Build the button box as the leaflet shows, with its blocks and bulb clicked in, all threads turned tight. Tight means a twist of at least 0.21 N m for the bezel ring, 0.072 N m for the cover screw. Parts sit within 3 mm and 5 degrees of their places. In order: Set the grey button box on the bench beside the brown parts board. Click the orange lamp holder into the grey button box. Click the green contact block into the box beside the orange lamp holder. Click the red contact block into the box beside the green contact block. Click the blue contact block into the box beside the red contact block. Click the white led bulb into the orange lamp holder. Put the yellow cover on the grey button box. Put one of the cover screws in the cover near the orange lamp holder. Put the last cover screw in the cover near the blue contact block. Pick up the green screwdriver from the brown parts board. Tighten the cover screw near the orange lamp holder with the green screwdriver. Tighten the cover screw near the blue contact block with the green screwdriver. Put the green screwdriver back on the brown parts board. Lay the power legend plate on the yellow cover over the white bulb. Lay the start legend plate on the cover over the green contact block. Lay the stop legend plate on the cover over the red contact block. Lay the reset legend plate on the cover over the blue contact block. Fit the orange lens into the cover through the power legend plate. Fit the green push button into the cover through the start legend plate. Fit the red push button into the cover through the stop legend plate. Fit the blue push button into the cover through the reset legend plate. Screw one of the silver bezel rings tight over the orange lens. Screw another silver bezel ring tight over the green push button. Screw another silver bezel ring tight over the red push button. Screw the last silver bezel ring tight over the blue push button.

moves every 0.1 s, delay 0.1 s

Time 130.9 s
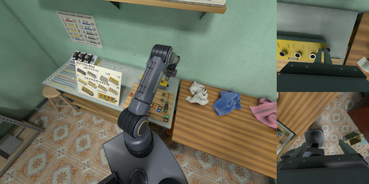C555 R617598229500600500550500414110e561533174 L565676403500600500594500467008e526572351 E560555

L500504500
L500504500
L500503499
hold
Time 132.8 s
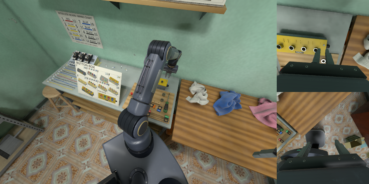C555 R609607246500600499558499419075e569533180 L563662403500600500595500468016e521564348 E560555

R473528555500490500500 L446481487500491500500
R474528555501491500500 L448490487499491500500
R473529556501491501500 L455492488499492500500
R474529554500491501500 L467495491500494500500
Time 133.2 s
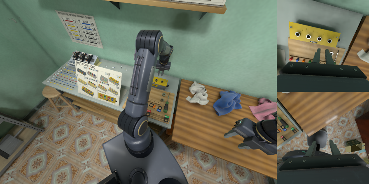C555 R599619269499600498569499427046e582536197 L543653398500600500598500479016e509551341 E560555

R474529555500491500500 L478496494500496500500
R475528553501491500500 L490497497
R474529555501491500500 L496498498
R475529554500491500500
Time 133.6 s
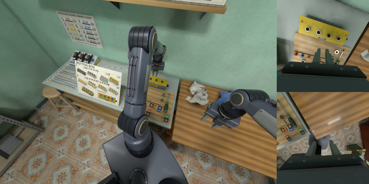C555 R588631292499600498577500437046e588543220 L533651396501600500599499486016e503548338 E560555

R475528554500491500500e498532556
R474528555501490501500
R475528554501490501500
R475528555500491500500
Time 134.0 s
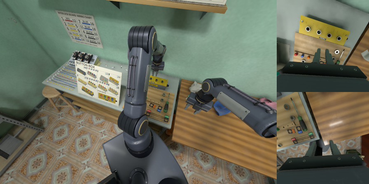C555 R577643314498600497585500447046e587555243 L533651395500600500599500486016e503547338 E560555

R475528554500491500500
R476529552501491500500
R479530547501492500500
R484534536501494500500
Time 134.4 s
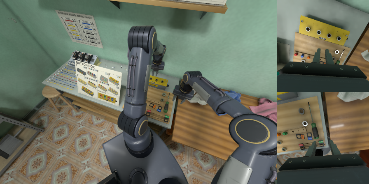C555 R567655337498600496591500459046e577573264 L533651395500600500599500486016e503547338 E560555

R489537525501496500500
R495538513501497500500
R499536505
R500529501
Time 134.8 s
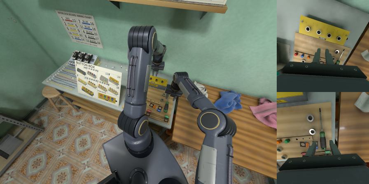C555 R561670348498600495594500466046e569591275 L534651395500600500599500486016e503547337 E560555

R500521499
R500511499
hold
hold
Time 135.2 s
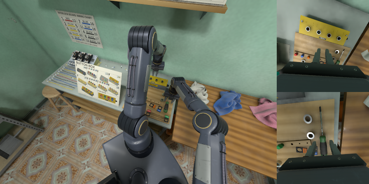C555 R561680349498600496594500466046e568597277 L534651395500600500599500486016e503547338 E560555

hold
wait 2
R500498497 L500499498
hold
R500498497
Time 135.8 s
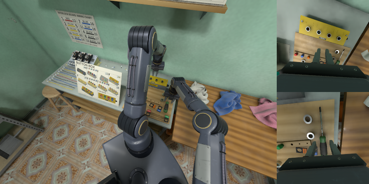C555 R561680349498600496594500466046e568596277 L534651395500600500599500486016e503547338 E560555

hold
hold
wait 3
R499506499500500500494
R499513500
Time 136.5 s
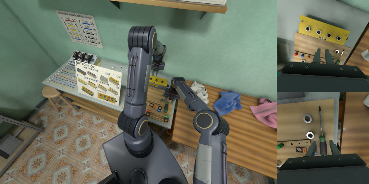C555 R561680349498600496594500466046e569596276 L534651395500600500599500486016e503547337 E560555

R499519499500501499500
R499520499
R499519499
R500514499
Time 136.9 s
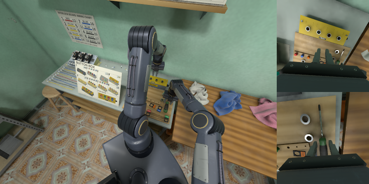C555 R561687349499600496594500465040e567600278 L534651395500600500599500486016e503547337 E560555

R500507499
R500502499
hold
R499499498500500500461
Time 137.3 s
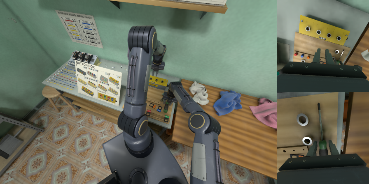C555 R561691349499600496594500465040e567603278 L534651395500600500599500486016e503547337 E560555

hold
hold
R500499499
hold
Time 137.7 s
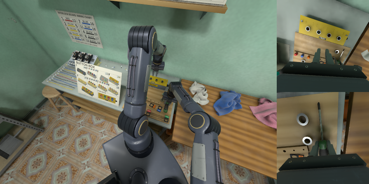C555 R561691349499600496594499465027e567603278 L534651395500600500599500486016e503547337 E560555

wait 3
R499490499
R499479499 L500498497500500500536
R500464498e506481496 L504496491500502499500
R501453496500501501500 L509494482500504496500
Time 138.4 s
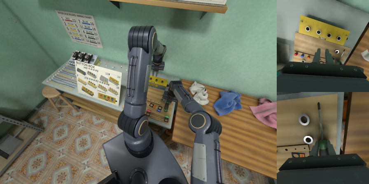C555 R561688349499600496594499465027e567601278 L534651395500600500599500486016e503547337 E560555

R504447489498508502500 L516490471499508493500
R507449480495516503500 L521487461498511491500
R512458470492525504500 L526485455497512490500
R515470463491531506500 L527485452496513489500
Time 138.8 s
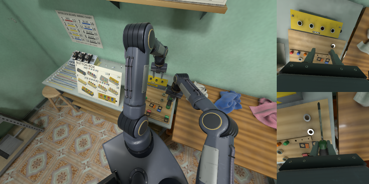C555 R562670346497600494591500458027e571588273 L538648387507600498597493478051e499543332 E560555

R517481459491535508500 L528485450496513489500
R516487459492535509500 L527484451496513489500
R516489460493535510500 L527484450495513489500
R515489462494535510500 L526484450494513490500
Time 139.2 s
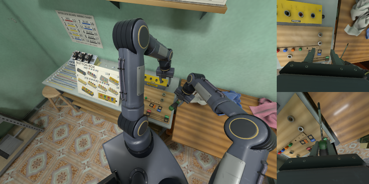C555 R569659330481597487559500419027e583577263 L551642365523597490588475459052e493538325 E560555

R516488463496536511500 L526484449493514490500
R516488463497536512500e533480453 L526483449493514490500
R516489464499535512500e530481449 L525484451493513491500
R516488464500535512500e525481445 L526483449492513491500
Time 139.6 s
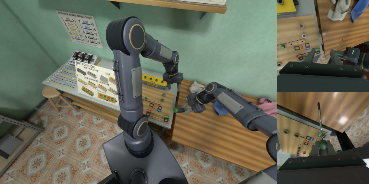C555 R575654315461592495512500401027e596567247 L562636345533591477574460447052e490536322 E560555

R517488466502534511500 L525484450492513491500
R518488467503535511500 L525483450492513491500
R519488467505535511500 L524483450491513492500
R519488467506534510500 L523484450491513493500
